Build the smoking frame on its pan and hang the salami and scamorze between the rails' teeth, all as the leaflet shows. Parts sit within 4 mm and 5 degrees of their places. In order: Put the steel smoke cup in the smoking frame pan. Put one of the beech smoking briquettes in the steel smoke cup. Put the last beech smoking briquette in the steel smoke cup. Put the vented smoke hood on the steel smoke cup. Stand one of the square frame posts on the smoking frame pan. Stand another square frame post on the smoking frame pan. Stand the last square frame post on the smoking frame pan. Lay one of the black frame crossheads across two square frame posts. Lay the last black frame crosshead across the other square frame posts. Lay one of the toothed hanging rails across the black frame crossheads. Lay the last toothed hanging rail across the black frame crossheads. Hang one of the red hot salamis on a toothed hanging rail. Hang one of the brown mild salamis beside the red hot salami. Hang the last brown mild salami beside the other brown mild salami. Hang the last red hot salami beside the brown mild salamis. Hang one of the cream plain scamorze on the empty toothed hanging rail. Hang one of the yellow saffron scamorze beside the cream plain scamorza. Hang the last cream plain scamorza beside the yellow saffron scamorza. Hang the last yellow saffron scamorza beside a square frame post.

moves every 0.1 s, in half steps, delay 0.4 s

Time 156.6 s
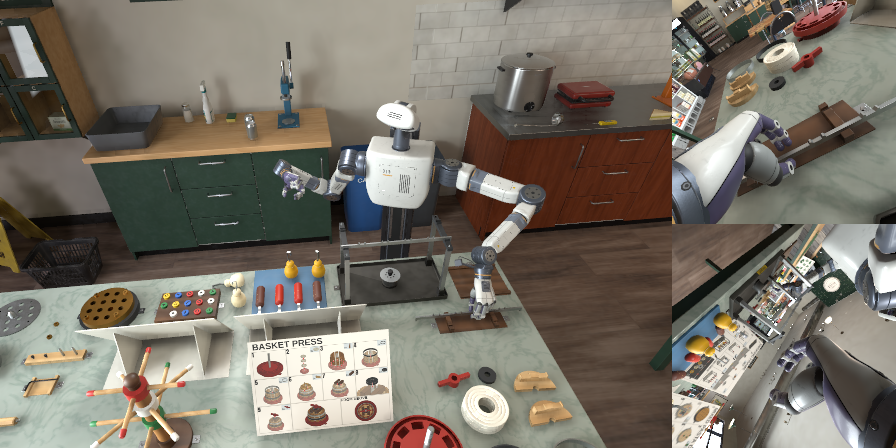C538 R443759631478500402598502478036t515521624i524572625m506572625r490540566l479539559e489803707 L625811504482598493489505599017t515468623i523435624m506435624r490460565l479461559e690738585

hold
Lt500496500i500505500m500505500
Lt500495500m500505500
Lt500495500i500506500m500505500
Lt500496500i500506500m500505500
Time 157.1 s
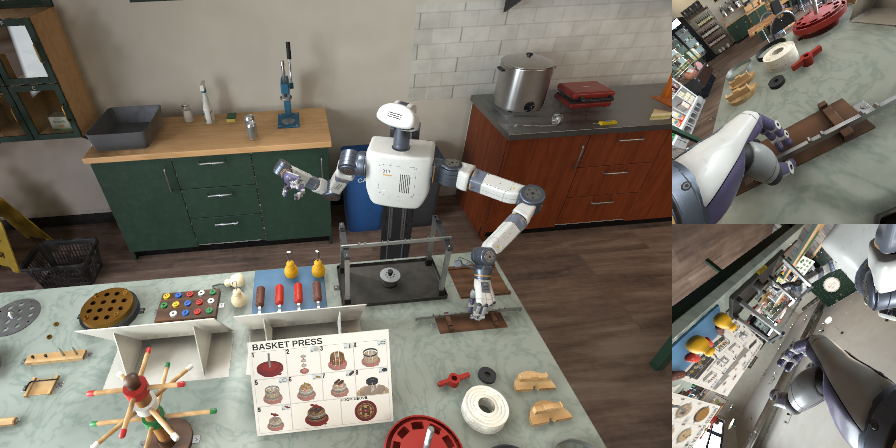C538 R443759632478500402598502478036t515521624i524572625m506572625r490540566l479539559e489803707 L625812504482598493489505599020t515470624i524435626m506435625r490460566l478461559e690738584

Lt500496500i500506500m500505500
Lt500496500i499506500m500505500
Li499506500m500505500
Lt500498499i499502499m500501499
Lt501492497i499505497m499503498r500500499l501500499
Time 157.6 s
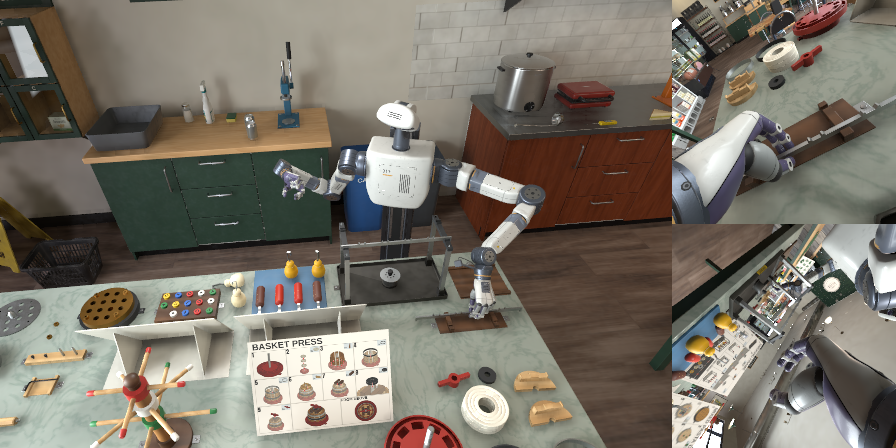C538 R443759632478500402598502478036t515521624i524572625m506572625r490540566l479539559e489803707 L625812504482598493489505599007t515465624i524443626m506443625r490460566l478461560e690738585

Lt501486495i498507496m499505497r500500497l501500497
Lt502483494i498508496m499506497
Lr500500497l501500497
Lm500506497r500500497
Lr500500497l500500498
